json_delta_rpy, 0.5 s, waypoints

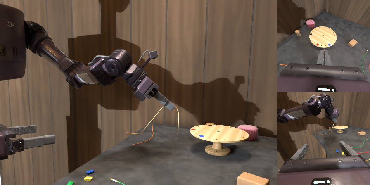R 430 -228 910, 55 83 -8, 83 -55 1, 110. L 730 6 954, 73 22 -64, 29 -96 0, 2. Camera 819 -752 1101, -24 96 -14, 97 24 0

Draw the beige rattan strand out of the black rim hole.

{"right": {"position": {"x": 0.3, "y": 0.4, "z": -0.1}, "rotation": {"roll": -0.1, "pitch": 0.0, "yaw": 0.0}}, "left": {"position": {"x": -17.1, "y": -20.6, "z": -58.8}, "rotation": {"roll": -0.2, "pitch": 0.0, "yaw": 0.0}, "grip": 0.02}}
